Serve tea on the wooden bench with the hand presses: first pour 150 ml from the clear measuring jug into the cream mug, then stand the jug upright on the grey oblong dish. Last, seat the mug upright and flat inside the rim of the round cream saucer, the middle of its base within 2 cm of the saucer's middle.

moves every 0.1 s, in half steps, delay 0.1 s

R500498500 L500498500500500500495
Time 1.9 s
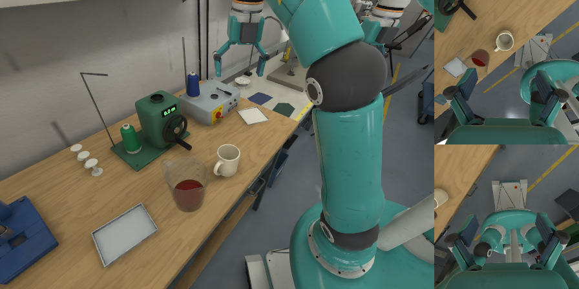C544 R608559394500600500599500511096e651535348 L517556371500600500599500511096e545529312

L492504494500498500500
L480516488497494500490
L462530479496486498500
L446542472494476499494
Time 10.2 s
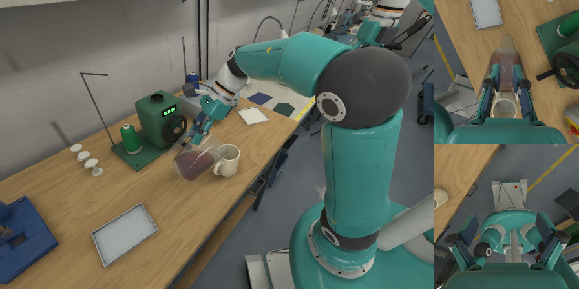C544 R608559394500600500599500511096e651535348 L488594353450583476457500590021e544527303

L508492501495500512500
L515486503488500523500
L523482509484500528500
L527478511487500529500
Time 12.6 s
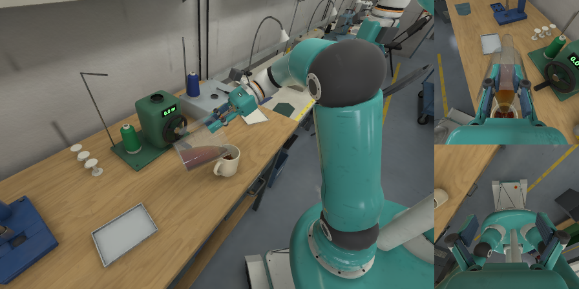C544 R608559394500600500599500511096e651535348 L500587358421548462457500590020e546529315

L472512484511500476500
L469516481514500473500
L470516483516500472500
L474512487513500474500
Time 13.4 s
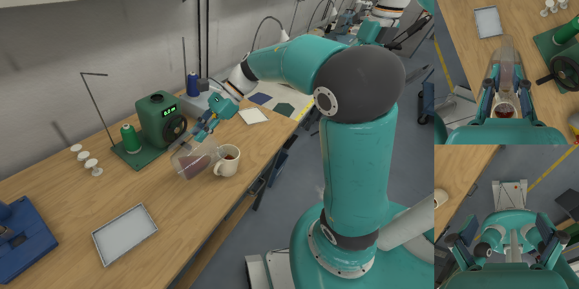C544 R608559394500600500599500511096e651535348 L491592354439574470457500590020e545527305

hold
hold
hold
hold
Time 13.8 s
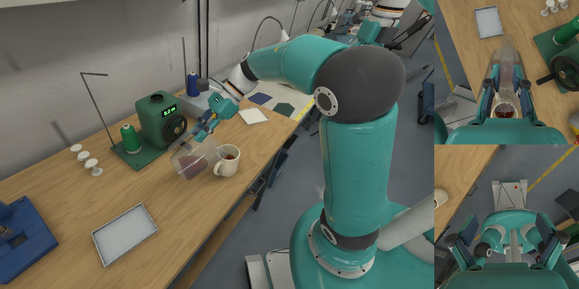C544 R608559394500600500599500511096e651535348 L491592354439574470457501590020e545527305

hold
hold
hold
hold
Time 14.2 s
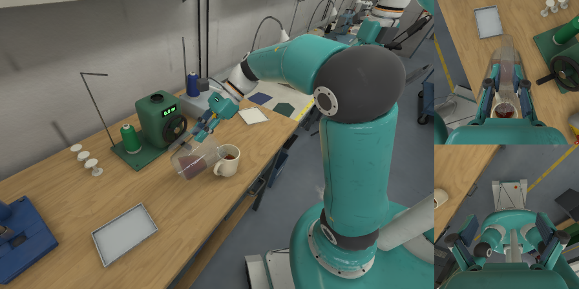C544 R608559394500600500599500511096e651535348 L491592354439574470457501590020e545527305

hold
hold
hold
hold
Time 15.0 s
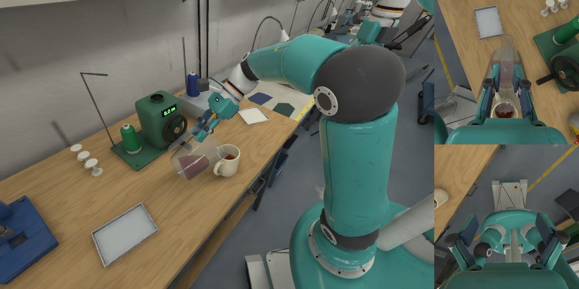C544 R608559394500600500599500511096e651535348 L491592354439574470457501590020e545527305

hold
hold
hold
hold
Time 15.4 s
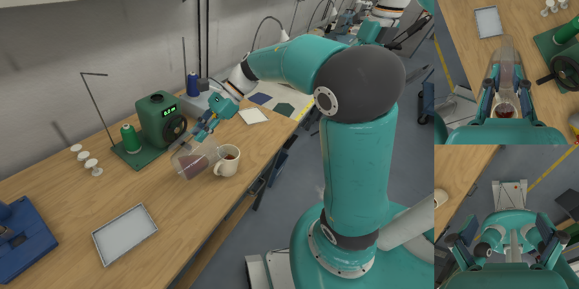C544 R608559394500600500599500511096e651535348 L491592354439574470457501590020e545527305

hold
hold
hold
hold
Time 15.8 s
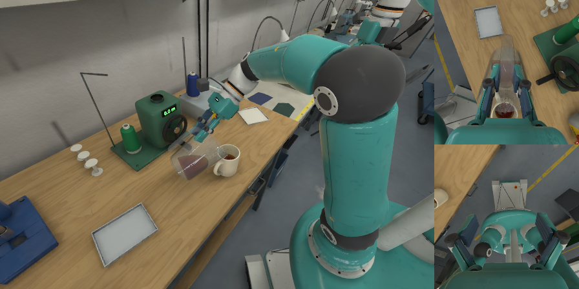C544 R608559394500600500599500511096e651535348 L491592354439574470457501590020e545527305

hold
hold
hold
hold
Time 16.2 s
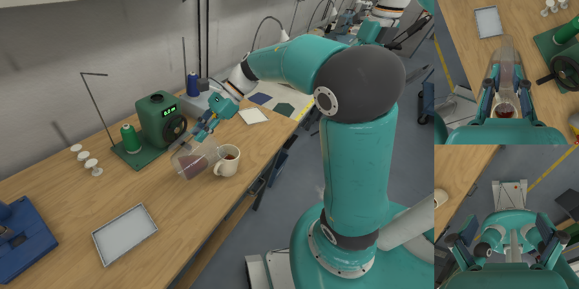C544 R608559394500600500599500511096e651535348 L491592354439574470457501590020e545527305

hold
hold
hold
L484492487502496496500
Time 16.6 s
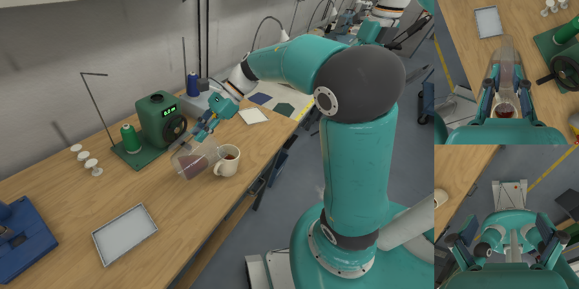C544 R608559394500600500599500511096e651535348 L491592354439574470457501590020e545527305

L467486473505490491500
L453486456510482487500
L446488443510476484500
L446490438512474483500
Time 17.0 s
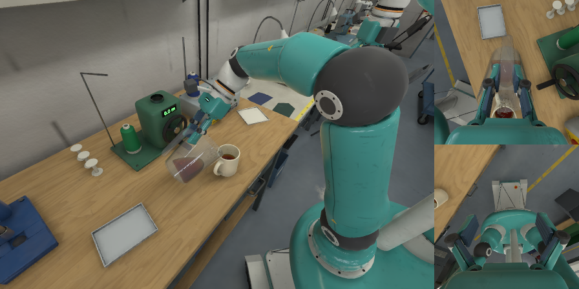C544 R608559394500600500599500511096e651535348 L485591349447579469450500587020e544527303

L448492439513472481500
L453494443514472483500
L457496445514472483500
L460498445516472485500
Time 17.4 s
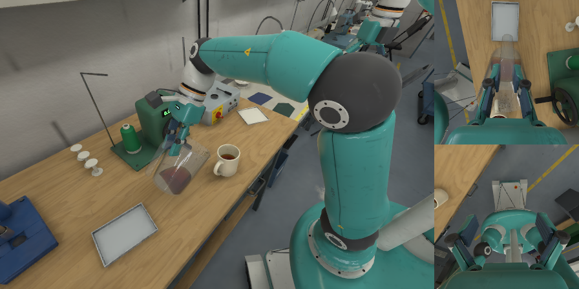C544 R608559394500600500599500511096e651535348 L474590336466588469434501575020e541529302

L460500445517472483500
L461500446519472485500
L461502446518472488500
L463502448518472488500
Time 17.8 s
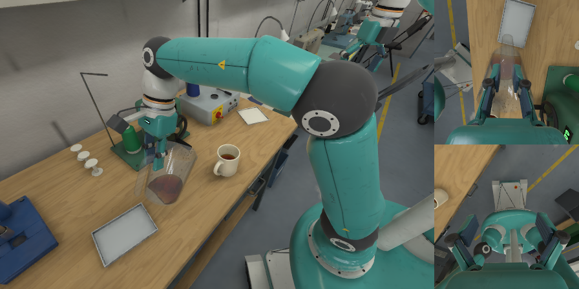C544 R608559394500600500599500511096e651535348 L465591325484596476420501560020e536531302

L464504447520472486500
L461506446521472488500
L460508445521472491500
L462510444522472492500
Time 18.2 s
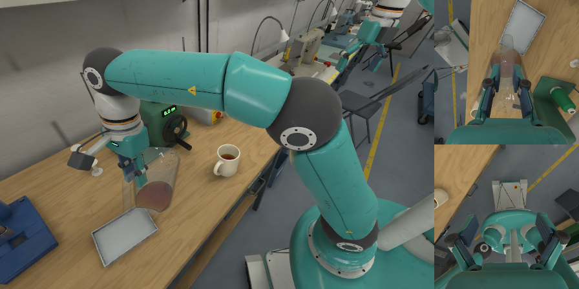C544 R608559394500600500599500511096e651535348 L457593314497599489409502542020e528537300

L460512442522472492500
L456518437523472494500
L454526434523472494500
L455538436520474496500
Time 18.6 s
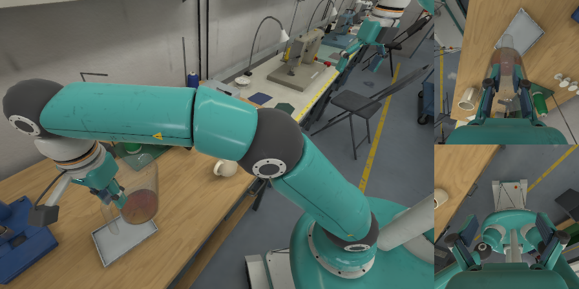C544 R608559394500600500599500511096e651535348 L448596301504600506403502523020e517546295

L459548440517480499500
L471548459510488500500
L488540479
L498520494
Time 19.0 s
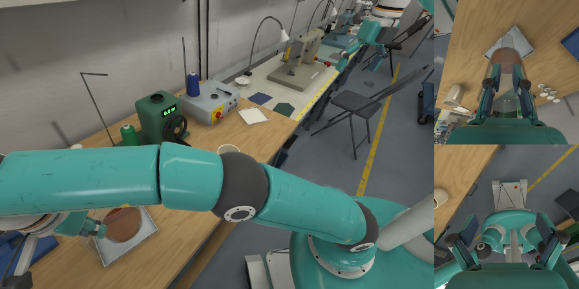C544 R608559394500600500599500511096e651535348 L440606289504598519400503508020e508558287

L502502499
hold
L500496500503500500500
hold
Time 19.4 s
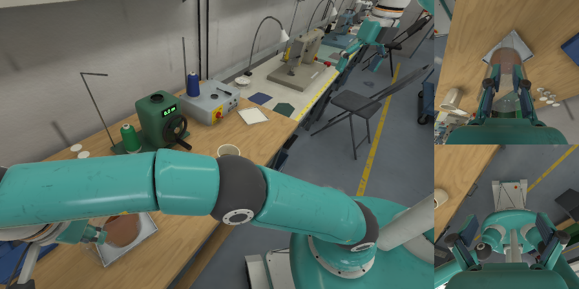C544 R608559394500600500599500511096e651535348 L439609289504598519400502508020e508558287

L502496499502500499500
L502496499502500499500
hold
hold
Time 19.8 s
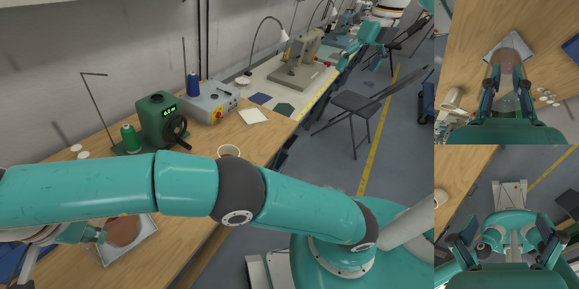C544 R608559394500600500599500511096e651535348 L439609289504598520400503508020e507559287

L502498499503500497500
L500502500
L500506500
L500508500
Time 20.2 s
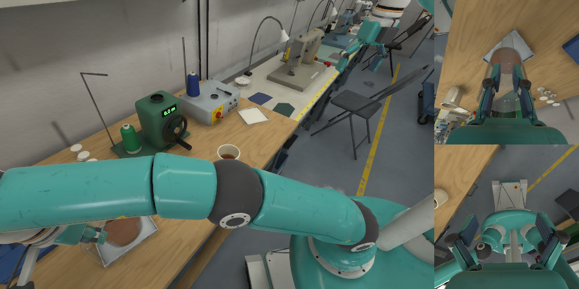C544 R608559394500600500599500511096e651535348 L439610289505598521400504508020e507560286

L501506502
L498506504
L497504503503500500500
L499506498504500502500
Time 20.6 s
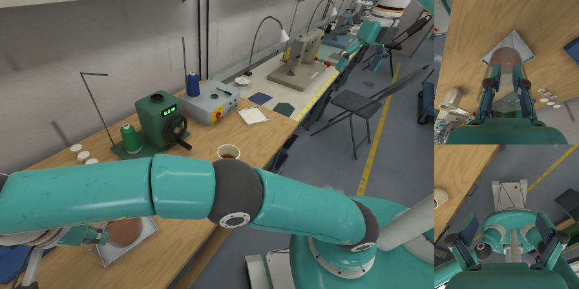C544 R608559394500600500599500511096e651535348 L439612289505598520400504508020e507560287

L503504495505500503500
L506504495505498503500
L506504495505498503500
L506504495504500502500
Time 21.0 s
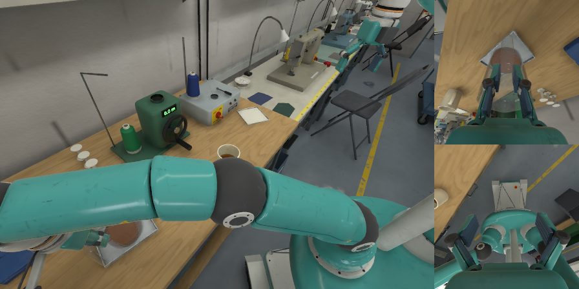C544 R608559394500600500599500511096e651535348 L439614289503597523400502507020e508558286

L505502496
hold
hold
hold
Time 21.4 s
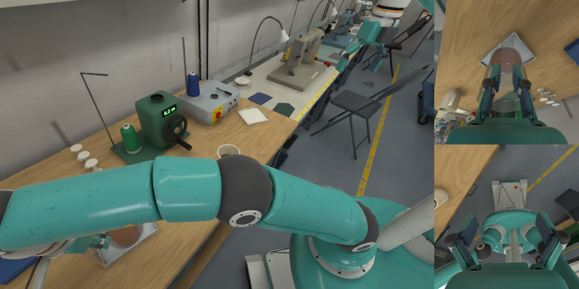C544 R608559394500600500599500511096e651535348 L440615288502597525400500507020e509556285

hold
hold
hold
L500500500500500500533
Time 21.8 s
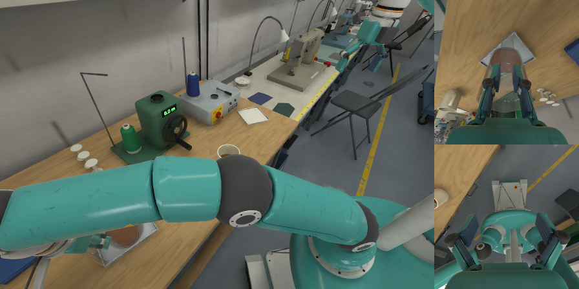C544 R608559394500600500599500511096e651535348 L440615288502597525400500507020e509556285

hold
hold
hold
hold
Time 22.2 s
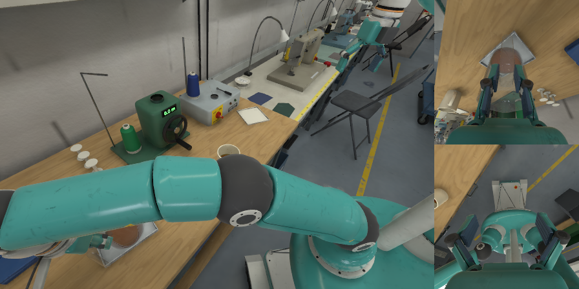C544 R608559394500600500599500511096e651535348 L440615288502597524400500507031e509556285

L502496499
hold
L500488497
L499474493
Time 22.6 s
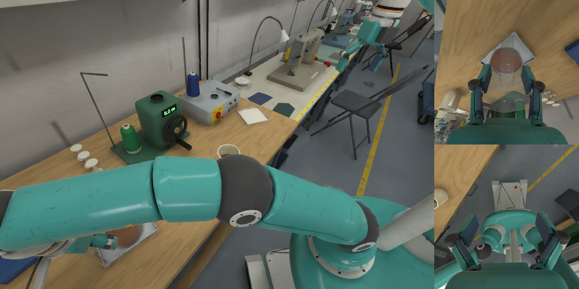C544 R608559394500600500599500511096e651535348 L440615288502597525400500507054e509556285

L501454489
L507440486
L511432486
L517432486
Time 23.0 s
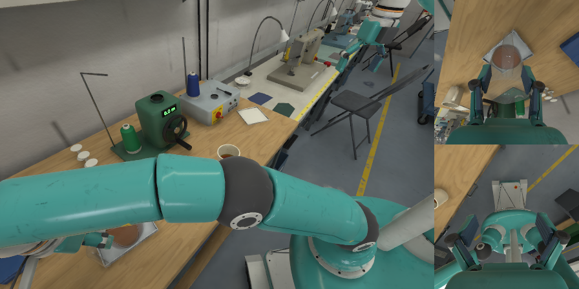C544 R608559394500600500599500511096e651535348 L440607286502597525400500507054e510556284

L520444489
L515460493
L510480497
L504492499
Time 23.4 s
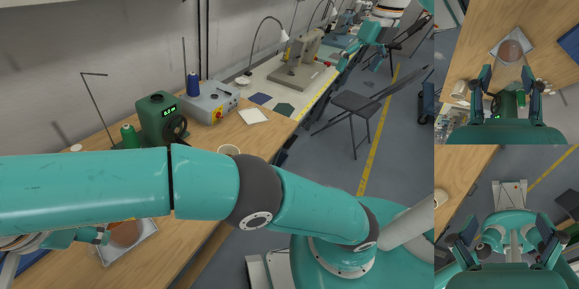C544 R608559394500600500599500511096e651535348 L444595284502597524400500507054e511554283

hold
hold
hold
hold
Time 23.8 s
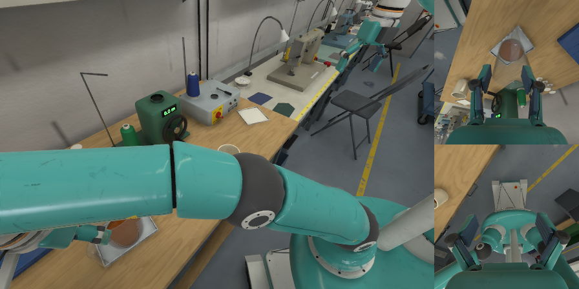C544 R608559394500600500599500511096e651535348 L444595284502597525400500507054e512553283

L511500514497504500504
L528504531496508501507
L549506550493516501500
L562506563490522500504
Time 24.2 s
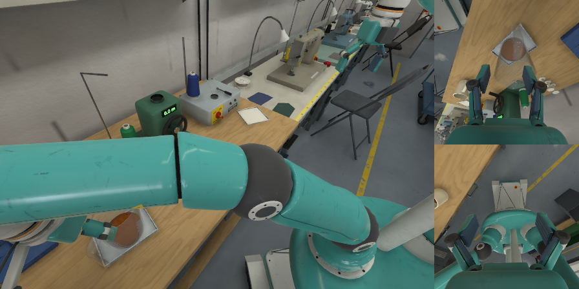C544 R608559394500600500599500511096e651535348 L447596287503597523401500510061e515549286

L570508572487526503500
L572510575485528504503
L573508577485530504500
L571508574485532504503
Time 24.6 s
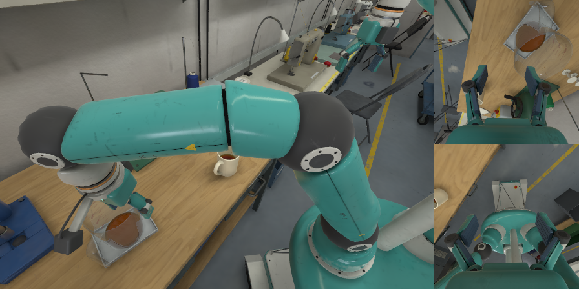C544 R608559394500600500599500511096e651535348 L461598302504599513404500528068e530535293

L568508571487534506500
L564506569487534506503
L564506569488532507500
L563506567488532507504
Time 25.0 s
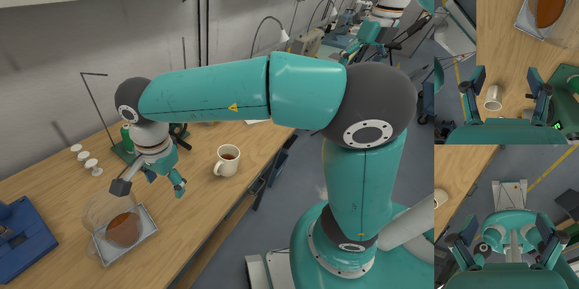C544 R608559394500600500599500511096e651535348 L475600317501600501414500550075e542528295

L563506567488532510500
L563508567488532510503
L564508569490532510500
L565508570490534510503
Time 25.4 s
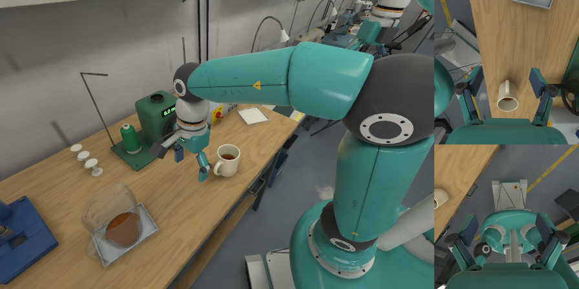C544 R608559394500600500599500511096e651535348 L489602332493599492428500569082e548526293

L566510575492534512500
L569512578492532512504
L570514579493530511500
L569516578495528509503
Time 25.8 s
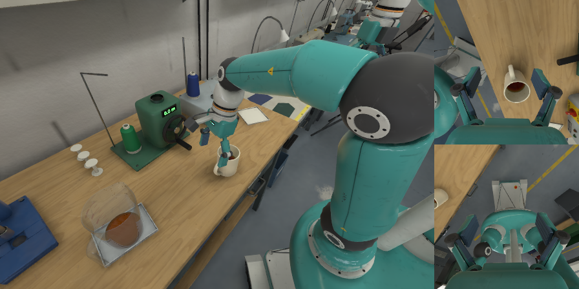C544 R608559394500600500599500511096e651535348 L503604348481597488447500585089e548526295

L566520575498522510500
L560526567498518507503
L542528548498510504500
L521526529
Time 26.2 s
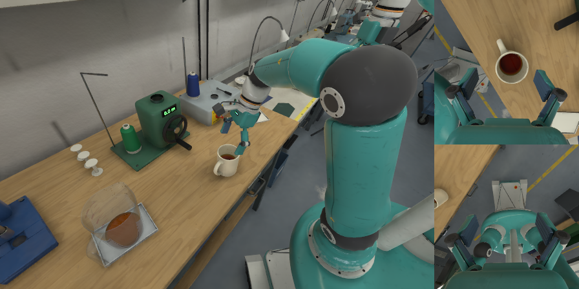C544 R608559394500600500599500511096e651535348 L517609364472595489463500593096e546527304

L507516512
hold
hold
hold
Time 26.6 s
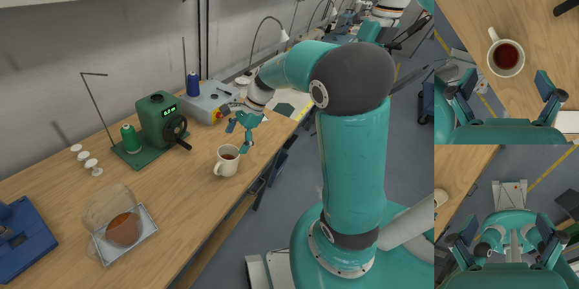C544 R608559394500600500599500511096e651535348 L520613368471595488464500593096e545528309

L495514497
L491530495
L486546493502500499500
L484552493
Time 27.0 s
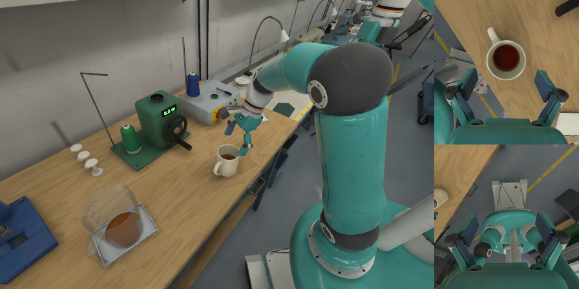C544 R608559394500600500599500511096e651535348 L519616367471595489464500593096e544528310

L484548493
L488540495
L492530496
L495520497
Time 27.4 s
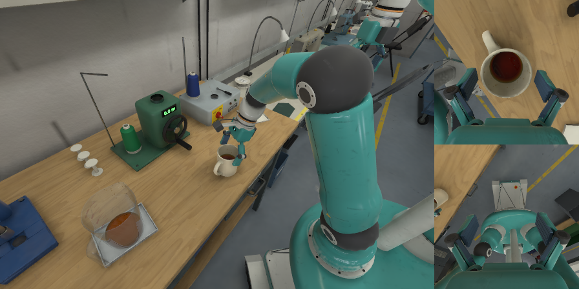C544 R608559394500600500599500511096e651535348 L516627366472595489464500593096e542530314

L497510497
hold
hold
L500496500500500500460
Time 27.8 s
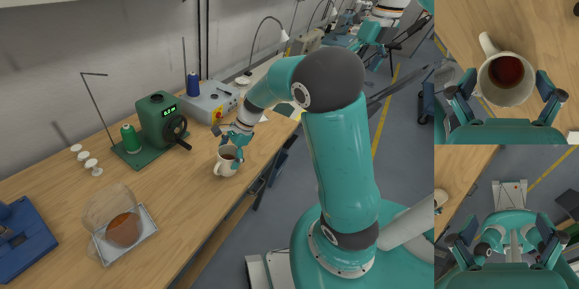C544 R608559394500600500599500511096e651535348 L515630366471595489464500593096e541531315

L500496500500500500460
L500498500500500500460
L499498498500500500460
L500498500500500500460
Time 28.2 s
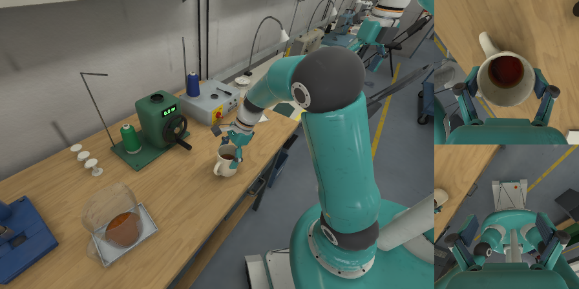C544 R608559394500600500599500511096e651535348 L515630366471595489464500593077e541531315

L500498500500500500490
L499498498500500500490
L499498498500500500490
hold
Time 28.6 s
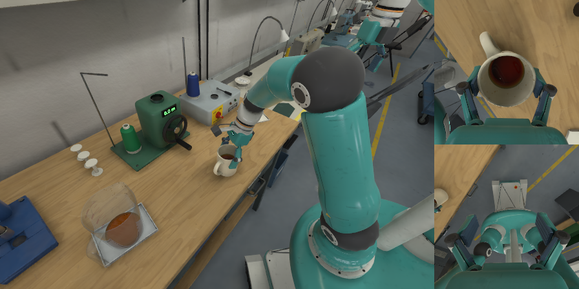C544 R608559394500600500599500511096e651535348 L515630366472595489464500593077e541531315

hold
hold
hold
L502484506
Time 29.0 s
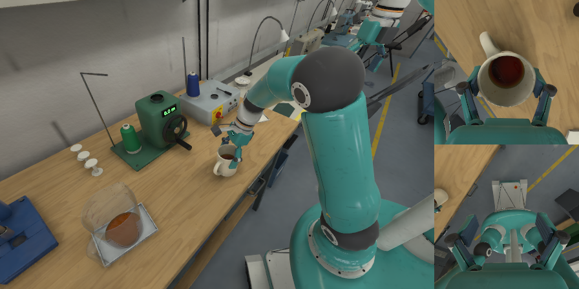C544 R608559394500600500599500511096e651535348 L515630366472595489464500593077e541531315

L507470515500502500500
L515458534500508500500
L523454553501514502500
L532458577501522502500
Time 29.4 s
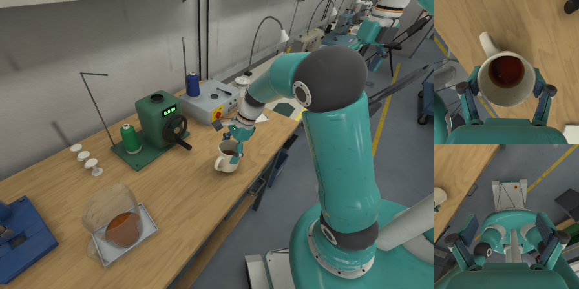C544 R608559394500600500599500511096e651535348 L517626369472595489466500594077e542531316

L538464590500530500500
L541472598500534500500
L540478596500536500500
L539482592502538499500
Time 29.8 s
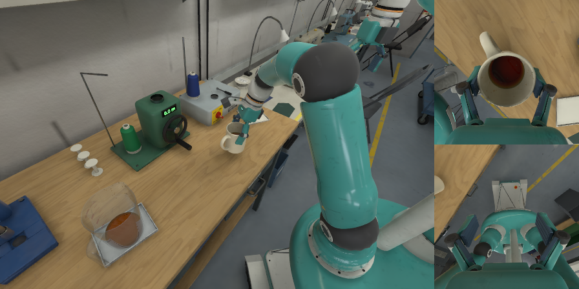C544 R608559394500600500599500511096e651535348 L524619388470595495485500599077e545533325

L538486590503538500500
L538488588501538502500
L537490586501538502500
L538492588502538499500
